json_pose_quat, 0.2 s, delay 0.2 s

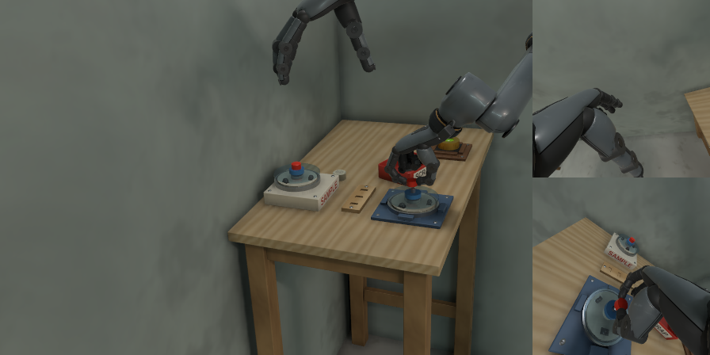R 431 -241 57, -1 -1 -100, 79 -61 0, 7, tips 17 30 107, 25 62 109, 6 45 64, -14 42 57. L 620 62 394, 0 0 -100, -100 0 0, 96, tips 17 13 122, 29 -106 123, 6 -107 125, -18 -107 121. Base. Camera 687 915 612, 3 -91 -41, -100 0 -9
{"right": {"position": [0.431, -0.241, 0.057], "rotation": [0.000, 0.899, 0.439, -0.006], "gripper": 0.007, "thumb": [0.017, 0.030, 0.107], "index": [0.025, 0.062, 0.109], "middle": [0.006, 0.045, 0.064], "ring": [-0.014, 0.042, 0.057]}, "left": {"position": [0.620, 0.062, 0.394], "rotation": [0.000, 0.707, -0.707, 0.000], "gripper": 0.096, "thumb": [0.017, 0.013, 0.122], "index": [0.029, -0.106, 0.123], "middle": [0.006, -0.107, 0.125], "ring": [-0.018, -0.107, 0.121]}, "base": [0.000, 0.000, 0.000]}

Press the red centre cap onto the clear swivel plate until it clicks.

{"right": {"position": [0.431, -0.240, 0.052], "rotation": [0.001, 0.899, 0.439, -0.006], "gripper": 0.000, "thumb": [0.018, 0.039, 0.103], "index": [0.024, 0.052, 0.104], "ring": [-0.013, 0.041, 0.057]}}
